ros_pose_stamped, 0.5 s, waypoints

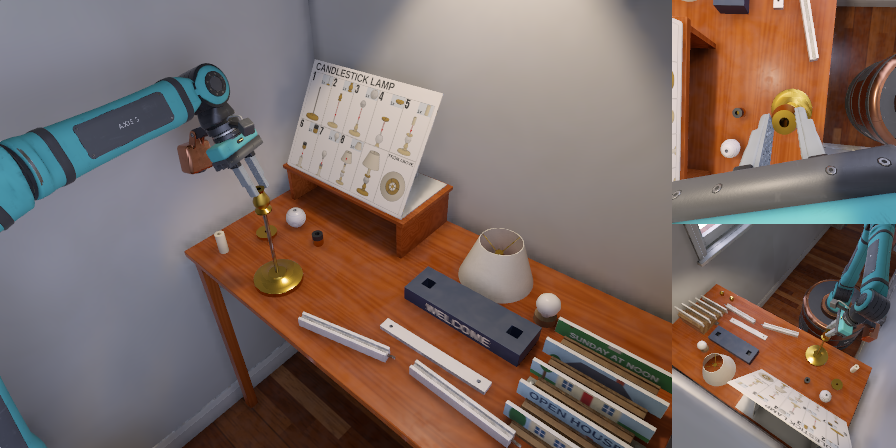R 699 1 276, 7 -39 -92, -98 -17 0, 26. Base. Camera 177 -690 816, 58 53 -61, 62 -78 -8
pose: {position: {x: 0.6991, y: 0.0013, z: 0.2763}, orientation: {x: 0.751, y: -0.630, z: 0.153, w: 0.129}}
gripper: {position: 0.0262}
base: {forward: 0.0000, left: 0.0000, turn_left: 0.000}

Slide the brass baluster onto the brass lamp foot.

pose: {position: {x: 0.6992, y: 0.0013, z: 0.1510}, orientation: {x: 0.751, y: -0.630, z: 0.153, w: 0.129}}
gripper: {position: 0.0000}
